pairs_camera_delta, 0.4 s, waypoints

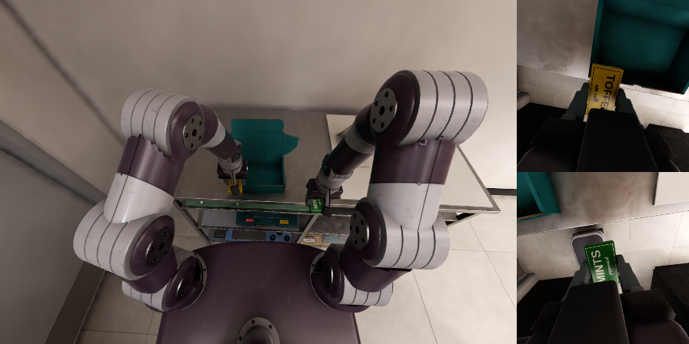R 201 103 701, 0 53 85, 100 0 0, 50. L -86 34 762, -1 43 90, 100 1 0, 49. Base. Head 0 57. Camera 782, 0 -54 -84

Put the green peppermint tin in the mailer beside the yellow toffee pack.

R: position x=+0 y=+0 z=+0 rotation rx=+0.0 ry=-0.1 rz=+0.0 grip=-3 | L: position x=+36 y=-52 z=+58 rotation rx=+1.9 ry=+0.4 rz=-0.3 grip=-3 | base forward=+0 left=+0 turn_left=+0.0
